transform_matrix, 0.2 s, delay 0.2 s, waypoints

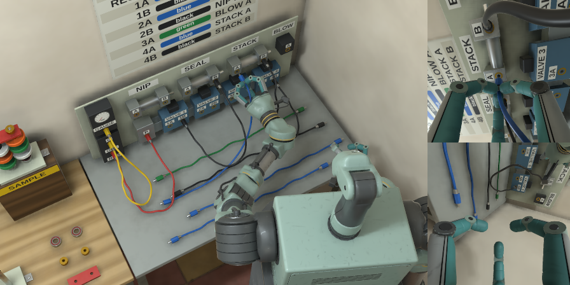R 466 -164 139, 88 23 -42, 47 -23 85, 42, tips 0 -29 133, 25 15 133, -25 14 133. L 701 121 215, 92 40 0, 14 -31 -94, 5, tips 0 11 133, 9 -5 133, -9 -6 133. Base. Camera -430 302 1761, 51 -4 -86, -8 -100 -1
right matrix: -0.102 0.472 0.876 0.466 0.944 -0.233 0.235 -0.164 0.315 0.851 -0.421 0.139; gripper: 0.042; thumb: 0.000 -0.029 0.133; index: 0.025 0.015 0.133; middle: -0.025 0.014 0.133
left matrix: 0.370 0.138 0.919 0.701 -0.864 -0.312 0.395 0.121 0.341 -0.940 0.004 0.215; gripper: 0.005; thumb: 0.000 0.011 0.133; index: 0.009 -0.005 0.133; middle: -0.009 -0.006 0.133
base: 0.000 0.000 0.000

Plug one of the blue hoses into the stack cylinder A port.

right matrix: -0.104 0.475 0.874 0.465 0.945 -0.226 0.235 -0.164 0.309 0.851 -0.425 0.139; thumb: 0.000 -0.029 0.132
left matrix: 0.367 0.134 0.920 0.710 -0.865 -0.315 0.391 0.126 0.342 -0.940 0.001 0.215; gripper: 0.000; thumb: 0.000 -0.002 0.124; index: -0.006 0.004 0.119; middle: 0.008 0.004 0.119
base: 0.000 0.000 -0.001
